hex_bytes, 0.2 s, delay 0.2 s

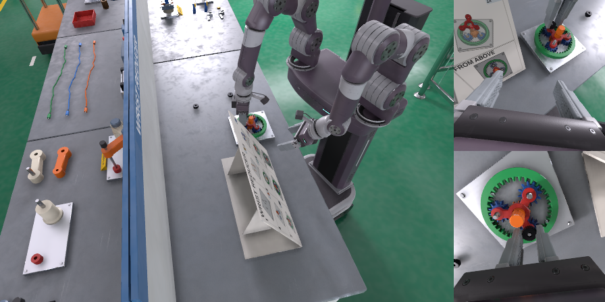R 30 907 908, -1 100 0, -12 -1 -99, 26. L 191 860 755, -61 71 36, 50 0 86, 90. Base. Camera 974, -3 77 63, 100 4 0

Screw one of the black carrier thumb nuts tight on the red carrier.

8008008008027FC98AD518008008008008008000A9800800800
